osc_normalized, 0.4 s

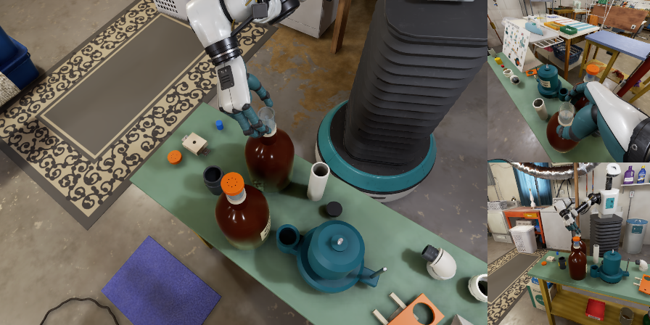R 535 -417 274, -5 51 -86, 100 3 -4, 55, tips 15 12 125, 24 82 125, 6 82 125, -10 41 64, -22 40 57. Base. Camera 923 -320 817, -44 -19 -88, -21 97 -11

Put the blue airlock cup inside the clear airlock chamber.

[-0.008, -0.002, 0.129, 0.000, 0.000, 0.000, -0.14, 0.000, 0.000, 0.000, 0.000, 0.000, 0.000, 0.000, 0.000, 0.000, 0.000, -0.006, 0.009, 0.004, 0.000, 0.009, 0.000, 0.000, 0.000]
